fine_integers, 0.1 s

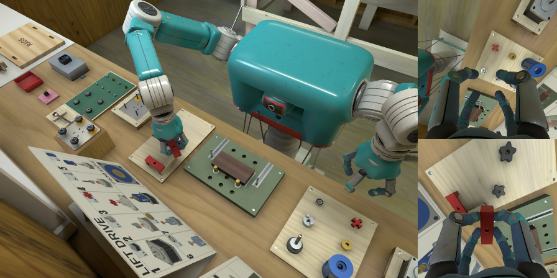R 490 -153 92, -1 -1 -100, -32 95 0, 28, tips 0 -22 122, 20 0 123, 0 20 122, -22 0 122. L 358 315 176, 0 0 -100, 34 94 0, 46, tips 0 29 123, 29 0 123, 0 -30 123, -29 0 123. Base. Camera 768 258 735, -44 -42 -79, -61 79 -7
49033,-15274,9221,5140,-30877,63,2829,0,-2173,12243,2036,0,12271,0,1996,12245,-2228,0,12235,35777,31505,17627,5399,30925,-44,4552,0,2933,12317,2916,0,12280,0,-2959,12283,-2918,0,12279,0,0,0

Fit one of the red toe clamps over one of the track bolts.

47730,-10691,9230,-2391,-31207,100,1375,0,-976,11699,219,0,11406,0,281,11401,-381,0,11380,35767,31501,17657,5399,30918,-51,4603,0,2957,12323,2951,0,12289,0,-2993,12292,-2952,0,12288,-9,-1,5
